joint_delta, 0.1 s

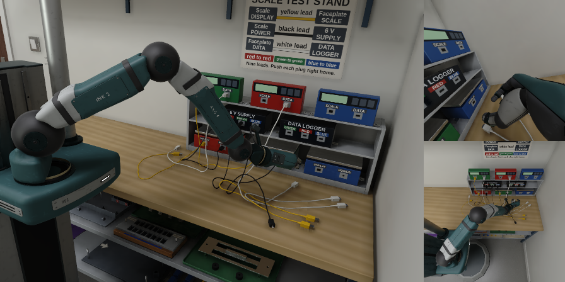R joints -45 53 90 -32 71, 573 557 130, 8 88 -47, 100 -8 2, 17, tips 15 24 124, 15 70 125, 7 43 74. Torso joints 638. Base. Camera 727 -456 584, -39 84 -37, 90 43 5

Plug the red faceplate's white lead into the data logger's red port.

R488565419565464499t500500500i500500500m500500500
